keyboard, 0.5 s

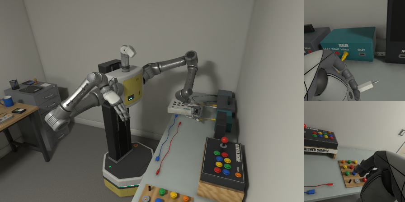R -175 571 933, 25 97 3, 55 -12 -82, 104, tips 9 -10 133, 25 112 135, 7 113 135, -11 113 131. L 347 839 1277, 7 92 -37, -97 -2 -25, 0, tips 18 -43 122, 20 -59 124, 7 -48 68, -11 -46 60. Base. Camera 904, -1 47 88, 100 1 0

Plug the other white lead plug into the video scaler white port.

L> d45 w53 i1 q20 j1 middle 0 1 2 ring 0 0 2
